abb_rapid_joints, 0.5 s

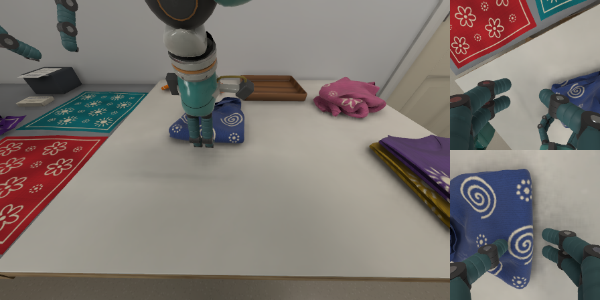R joints 92 23 -93 89 -116 70 97, 485 39 849, 37 0 -93, -93 6 -37, 40, tips 0 -29 146, 12 28 147, -12 28 147. L joints 91 71 -76 99 -78 85 17, 469 257 1008, 0 -5 -100, 86 -51 3, 33, tips 0 26 146, 12 -24 147, -12 -25 147. Torso joints 486. Base. Head 0 42. Camera 192 0 1049, 74 0 -67, 0 -100 0
T_ROB_R: MoveAbsJ [92.4,23.0,-92.5,89.3,-116.2,69.9,96.9], vmax, fine, tool0;
T_ROB_R: g_MoveTo 40.2;
T_ROB_R: Set_thumb [0.0,-29.1,145.7];
T_ROB_R: Set_index [11.5,28.1,146.8];
T_ROB_R: Set_middle [-11.5,28.3,146.9];
T_ROB_L: MoveAbsJ [90.8,71.4,-76.0,99.1,-78.4,84.9,16.6], vmax, fine, tool0;
T_ROB_L: g_MoveTo 33.4;
T_ROB_L: Set_thumb [0.0,25.7,145.5];
T_ROB_L: Set_index [11.5,-24.3,147.0];
T_ROB_L: Set_middle [-11.5,-25.2,146.6];
Set_torso [485.8];
Set_base [0.0,0.0,0.0];
Set_head [-0.1,42.0];

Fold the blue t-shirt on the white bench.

T_ROB_R: MoveAbsJ [90.7,21.7,-93.3,85.2,-117.0,67.9,94.8], vmax, fine, tool0;
T_ROB_R: g_MoveTo 40.8;
T_ROB_R: Set_thumb [0.0,-29.4,145.8];
T_ROB_R: Set_index [11.5,28.6,147.0];
T_ROB_R: Set_middle [-11.5,28.6,146.9];
T_ROB_L: g_MoveTo 33.2;
T_ROB_L: Set_thumb [0.0,25.0,145.5];
T_ROB_L: Set_index [11.5,-23.8,146.9];
T_ROB_L: Set_middle [-11.5,-24.6,146.5];
Set_base [0.0,-0.2,0.0];
Set_head [-0.2,42.0];
